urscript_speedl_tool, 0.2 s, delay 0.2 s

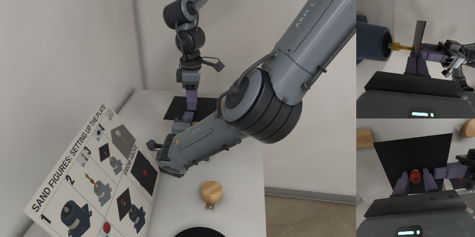R 24 452 856, 0 100 0, -13 0 -99, 39. L 10 472 800, 21 -6 97, -2 -100 -6, 6. Base. Camera 640, -3 51 86, 100 5 0

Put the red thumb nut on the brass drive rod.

speedl(in_tool([0.001, 0.000, -0.005, 0.00, 0.00, -2.07]), a=5) # right
rq_move(149) # right
speedl(in_tool([0.000, 0.000, 0.000, 0.00, 0.00, 0.00]), a=5) # left
rq_move(255) # left
set_base([0.000, 0.000, 0.00])
